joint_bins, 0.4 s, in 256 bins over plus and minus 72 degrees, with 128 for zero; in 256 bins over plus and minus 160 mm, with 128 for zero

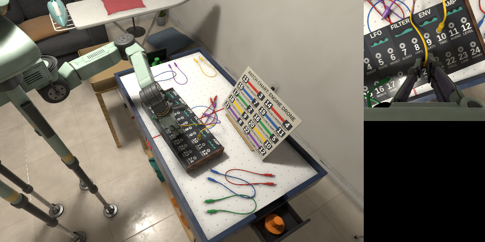R joints 4 95 85 116 106 89 -81, 498 -447 848, 29 -24 -92, -64 -77 0, 11. Torso joints 604. Base. Camera 54 -855 1660, 47 41 -78, 66 -75 0

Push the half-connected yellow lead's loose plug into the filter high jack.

128 126 131 128 130 127 127 16 128 128 128 128
